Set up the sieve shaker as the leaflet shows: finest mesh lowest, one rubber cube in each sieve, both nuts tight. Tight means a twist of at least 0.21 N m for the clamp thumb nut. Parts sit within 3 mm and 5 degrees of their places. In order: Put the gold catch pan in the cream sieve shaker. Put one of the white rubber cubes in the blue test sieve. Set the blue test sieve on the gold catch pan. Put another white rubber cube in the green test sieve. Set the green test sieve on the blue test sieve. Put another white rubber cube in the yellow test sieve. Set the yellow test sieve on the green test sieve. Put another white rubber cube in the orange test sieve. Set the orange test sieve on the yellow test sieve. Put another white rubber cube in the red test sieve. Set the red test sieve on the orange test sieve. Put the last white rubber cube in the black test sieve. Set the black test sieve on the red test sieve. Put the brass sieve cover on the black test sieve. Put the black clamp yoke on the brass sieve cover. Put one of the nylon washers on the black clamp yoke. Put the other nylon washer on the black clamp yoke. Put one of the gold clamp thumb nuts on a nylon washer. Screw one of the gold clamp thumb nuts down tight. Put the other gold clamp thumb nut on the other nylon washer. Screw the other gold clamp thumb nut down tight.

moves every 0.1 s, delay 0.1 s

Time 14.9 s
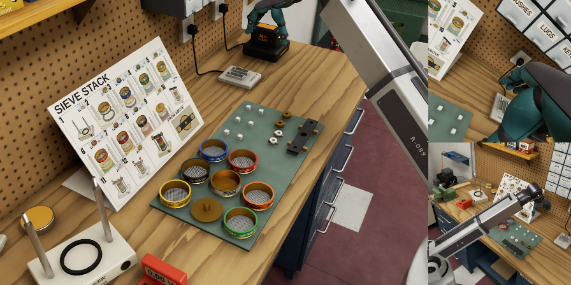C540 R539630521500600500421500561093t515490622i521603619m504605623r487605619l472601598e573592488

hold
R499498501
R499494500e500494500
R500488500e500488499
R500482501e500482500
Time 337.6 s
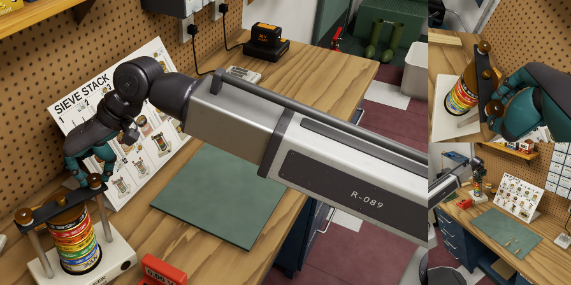C540 R444640391500600499400500501022t513527622i523564623m507564623r492528565l483531557e494596385

R500500501501523500500
R500500501500523500500t506530487r500501498
R500500501500523500500
R500500501501523500500
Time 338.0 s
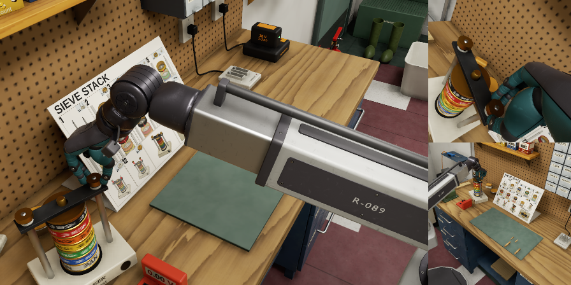C540 R444641391500600499404501529022t514528622i523564623m507564623r492528564l483531556e494596379

R500499501501524500500
R500499501500524500500
R500500501500523500500
R500500501500523499500
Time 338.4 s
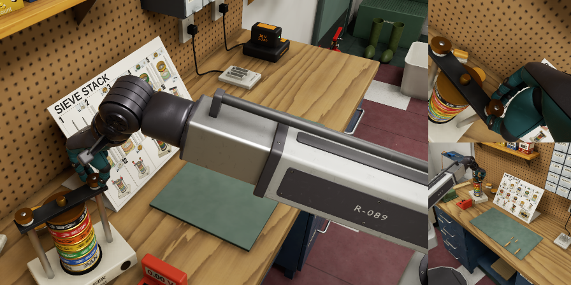C540 R444641391500600499422500563022t514528622i523564623m507564623r492529564l483531556e491596370

R500499501500523499500
R500499501501523500500
R500500501501523500500
R500500501500524499500
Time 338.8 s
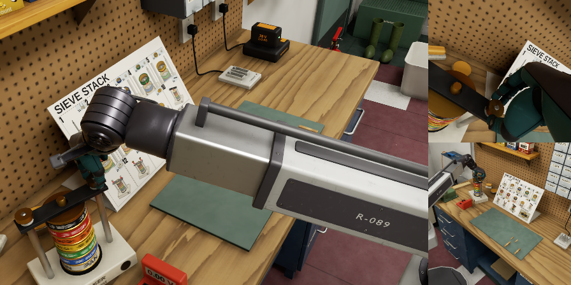C540 R444641391500600500443500582022t514528622i524565623m507565623r492529564l483531556e487596365

R500499502500524499500
R500499502500523499500
R500500502500523500500
R500500502500524500500
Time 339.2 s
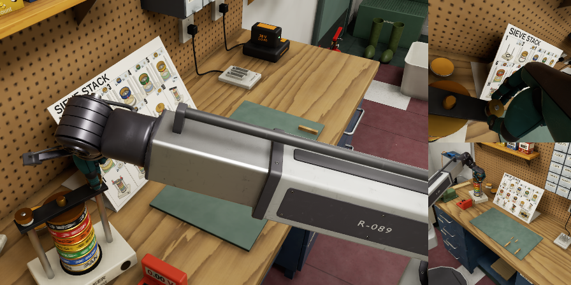C540 R444641391500600499478500597022t513528622i524564623m507565623r492529564l483531556e478595360

R500499502500523499500t509530487m498484493
R500499502500517499500
R500499502500512499500
R500499502500509499500
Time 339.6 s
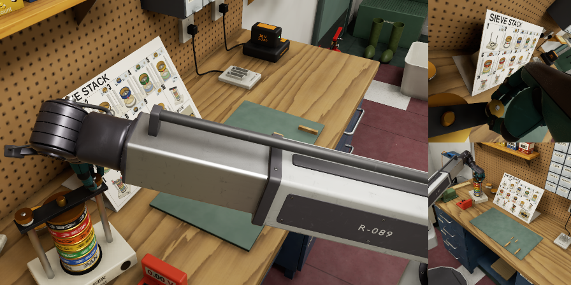C540 R444640391500600500503500600021t515528622i524564623m505564623r492529564l483531556e471595359

R500500502500508500500
R501500502500508500500
R501499502500509500500
R501499502500514499500
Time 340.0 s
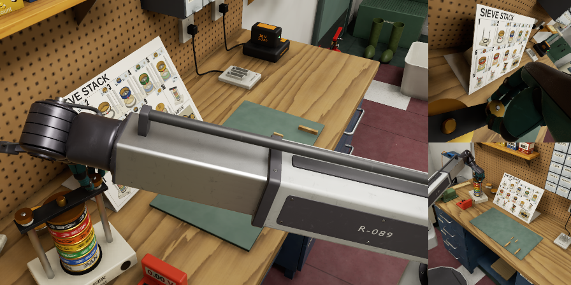C540 R444641391500600500513500599021t515528622i524563622m505564623r492529564l483531556e469595359

R501500502500518499500
R501499502500514500500
hold
hold
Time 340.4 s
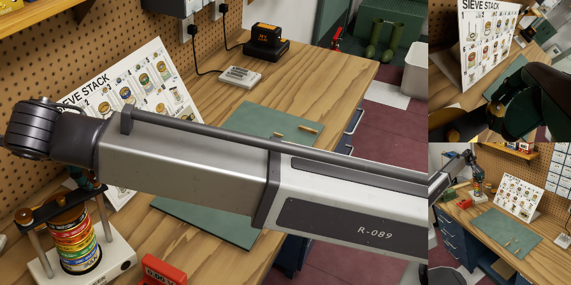C540 R444640391500600500531500595021t514528622i524563622m505564623r492529564l483531556e463595359

Rt506523491i498490497m500488495
Rt502508498i499497499m500496499
Rt500499500i500501500m500501500r500500499
Rr500500499
R501500501t501500500i500501500m500501500r499500500
Ri500501500m500501500r499500500
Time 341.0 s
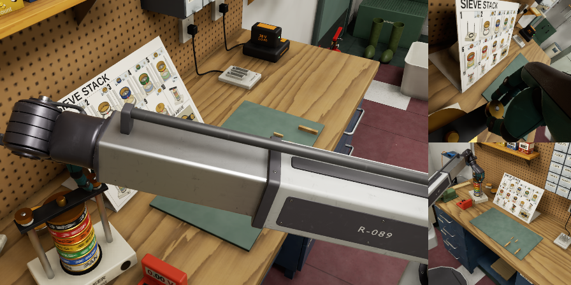C540 R444640391500600500532500595026t513525622i524565623m505565623r492529564l483531556e463595360

Rt501498499i500503500m500504500r500500501l500500501
Rt501495499i500508500m500507500r500500503l500499504
Rm501506500r500499506l500499507
Rt501499500r499501509l500500506
R500498501t501500500i500502500m501503500l500501508
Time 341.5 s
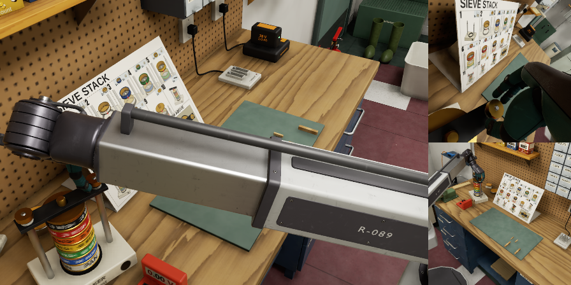C540 R444640391500600500532500595037t514520621i524572623m506572623r492528569l483530561e463595360

R500489500t501497501i500505501m500505500r500501504l500501506
R501479499m500505500r500501503l500501503
R504476496i500504500m500504500r500501502l500501502
R506479494t500498500r500501502l500501502
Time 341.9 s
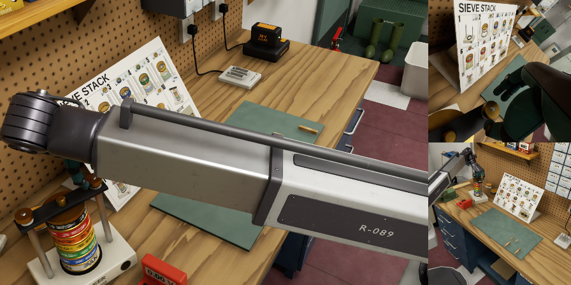C540 R445635390500600500532500595044t515518622i524577623m506577623r491530576l482531567e464589359

R504488495r500501502l500501504
Rl500501502
Rl500500502
R500500502
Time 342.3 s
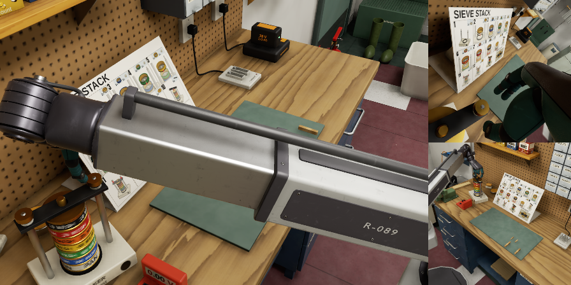C540 R446630388500600500532500595046t515517622i524578623m506578623r491531578l482532570e464587357

R500500502499499499500t500502500i500498500m500498500
R500500502499495499500i500499500m500499500
R500501502500490500500t500507499i499497500m500497499r500500498l501500499
R499503503500486501500t500502500i500498500m500498500r500500499l500500501
